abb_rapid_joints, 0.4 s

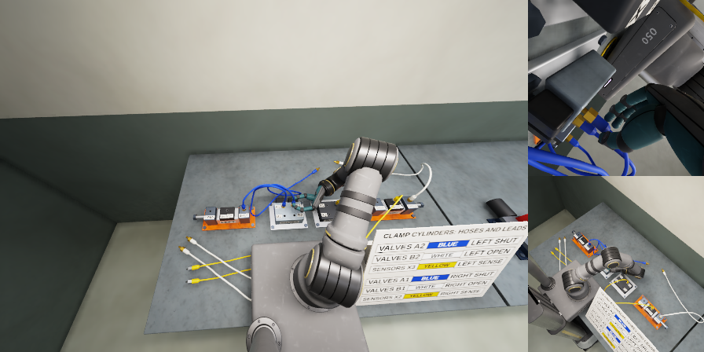R joints 25 49 -3 106 35 106 107, 319 18 942, 14 98 -14, -99 14 0, 15, tips 13 25 105, 20 52 106, 6 53 105. Torso joints 580. Base. Camera 13 154 1543, 59 -3 -81, -6 -100 0
MoveAbsJ [25.0,49.1,-3.1,105.6,35.1,105.9,106.9], vmax, fine, tool0;
g_MoveTo 14.6;
Set_thumb [12.8,25.3,105.0];
Set_index [20.4,52.1,105.7];
Set_middle [5.5,53.0,105.3];
Set_torso [580.4];
Set_base [0.0,0.0,0.0];

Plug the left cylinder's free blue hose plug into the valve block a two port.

MoveAbsJ [25.1,49.0,-3.1,105.6,35.0,106.0,106.9], vmax, fine, tool0;
g_MoveTo 8.3;
Set_thumb [12.8,25.4,104.0];
Set_index [19.6,47.3,104.9];
Set_middle [5.5,45.0,105.3];
Set_base [0.0,-0.1,0.0];
